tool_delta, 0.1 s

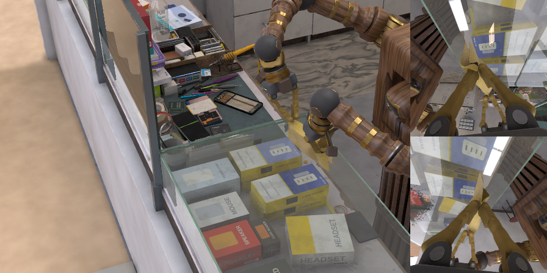R 188 1124 1554, 31 92 -24, 90 -20 39, 2. L 247 1126 1416, 4 92 39, -90 20 -39, 2. Camera 1365, -3 61 79, 100 5 0

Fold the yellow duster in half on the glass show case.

R503468506497500501498 L502532505503499499498
